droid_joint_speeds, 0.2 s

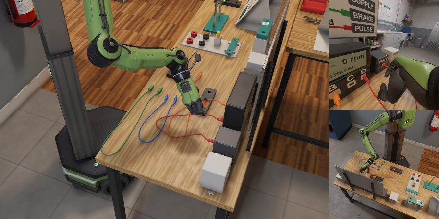R joints -28 56 101 -78 143, 319 -580 86, 39 -25 -89, -33 -94 12, 11, tips 18 29 106, 17 65 108, 7 43 74, -10 40 66. Torso joints 799. Base. Camera -172 -1403 1042, 27 65 -71, 93 -38 0

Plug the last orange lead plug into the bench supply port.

[-0.53, 0.27, 0.27, 0.29, 0.02, 0.89, 0.000, 0.000, 0.000, 0.000, 0.000, 0.000, 0.000, 0.000, 0.000, 0.000, 0.000, 0.000, 0.000, 0.000, 0.000, 0.00]
